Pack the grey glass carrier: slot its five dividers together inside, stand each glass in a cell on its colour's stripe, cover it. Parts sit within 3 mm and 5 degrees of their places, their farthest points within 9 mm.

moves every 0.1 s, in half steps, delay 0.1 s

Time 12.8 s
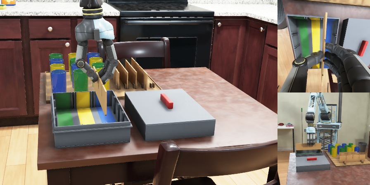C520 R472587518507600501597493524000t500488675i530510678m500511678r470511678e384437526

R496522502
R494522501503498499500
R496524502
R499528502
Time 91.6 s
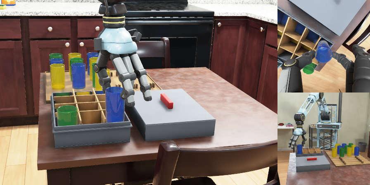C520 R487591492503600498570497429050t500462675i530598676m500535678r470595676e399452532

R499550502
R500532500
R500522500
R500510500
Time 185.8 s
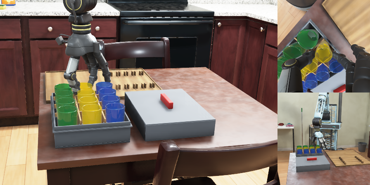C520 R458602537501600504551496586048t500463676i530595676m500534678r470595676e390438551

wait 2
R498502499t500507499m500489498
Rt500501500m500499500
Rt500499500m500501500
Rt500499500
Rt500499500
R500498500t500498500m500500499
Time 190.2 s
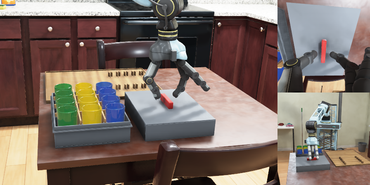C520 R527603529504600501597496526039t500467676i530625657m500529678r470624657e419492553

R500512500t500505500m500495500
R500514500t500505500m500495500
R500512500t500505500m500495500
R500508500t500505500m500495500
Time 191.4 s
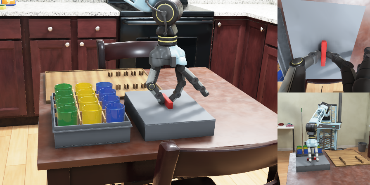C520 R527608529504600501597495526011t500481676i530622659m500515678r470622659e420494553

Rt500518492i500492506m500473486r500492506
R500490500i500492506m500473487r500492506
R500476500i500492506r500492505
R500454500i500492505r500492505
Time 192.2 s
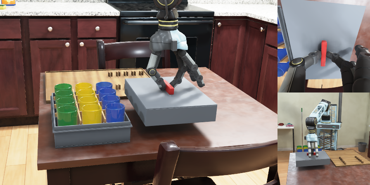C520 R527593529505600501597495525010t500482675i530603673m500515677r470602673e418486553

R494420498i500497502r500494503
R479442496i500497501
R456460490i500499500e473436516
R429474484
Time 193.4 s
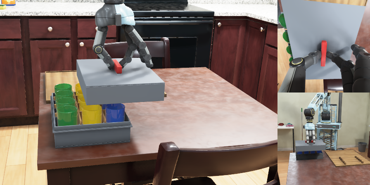C520 R483576518505600501597494525010t500482675i530595676m500515677r470595676e394442555

R408500475
R428504481
R451510487
R473508494
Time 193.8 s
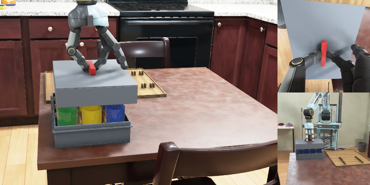C520 R466577513505600502597495525010t500482675i530595676m500515677r470595676e385433552

hold
hold
hold
R501512498
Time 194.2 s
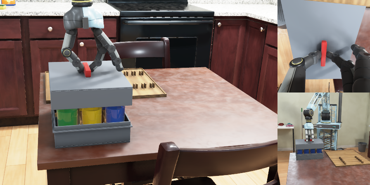C520 R464578513505600501597495525010t500482675i530595676m500515677r470595676e384432552

R503528499
R502544501501500498500e523522498
R502548501
R500544500
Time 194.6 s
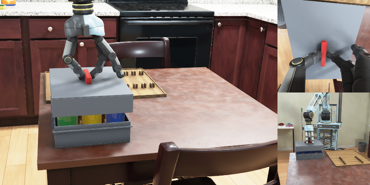C520 R464585513505600502597495525010t500482675i530595676m500515677r470595676e386434551

R500534500
R500524500
R497518501
R498516499
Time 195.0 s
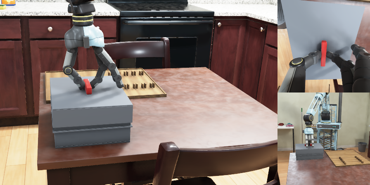C520 R464592513505600502597495525010t500482675i530595676m500515677r470595676e390438550

R500514500
hold
hold
hold
R500498500
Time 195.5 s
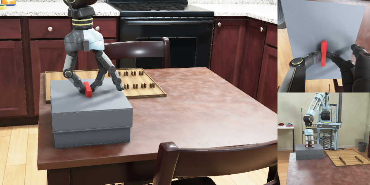C520 R464594513505600502597494525010t500482675i530595676m500515677r470595676e391440550

hold
hold
hold
R500498500
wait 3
R500502500t500512495m500480491
R498506499t500504499m500494498
Rt500499500m500501500
hold
R499504502t500499500
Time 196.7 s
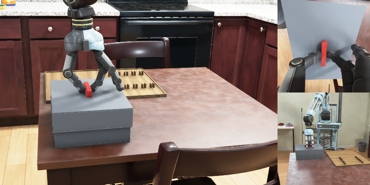C520 R464594512505600502597494525013t500481675i530595676m500517678r470595676e391440549

R499500502t500499500m500500499
R499488502t500496500m500502500
R500468500t500491500i500511494m500508500r500511494
R500438500t500488500i500519489m500512500r500517491
R498416499t500487500i500520488m500513500r500517490
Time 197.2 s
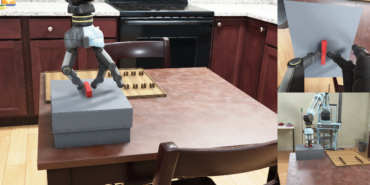C520 R464590513505600502597494525023t500475675i530600673m500522678r470601674e390438550

R498406499t500488500i500518488m500512500r500516489
R498408499t500489500m500510500r500512490
R500426500t500493500i500508494r500510492
R500450500r500506495e480482513
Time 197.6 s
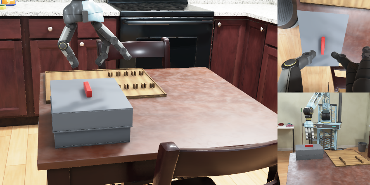C520 R464572513506600502597494525052t500462675i530621660m500536678r470620661e381429552

R500476500i500502498
hold
Ri500502498
hold
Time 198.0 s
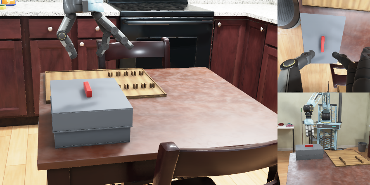C520 R464567513505600502597494525056t500459675i530622659m500538678r470624657e378427553

hold
hold
hold
Ri500503497
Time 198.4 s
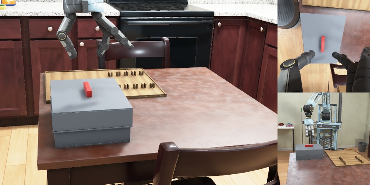C520 R464567513505600502597494525056t500459675i530623659m500538678r470624657e378427553

hold
hold
hold
hold
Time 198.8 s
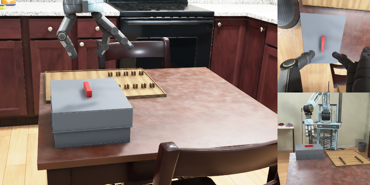C520 R464567513505600502597494525056t500459675i530622659m500538678r470624657e379427553

done
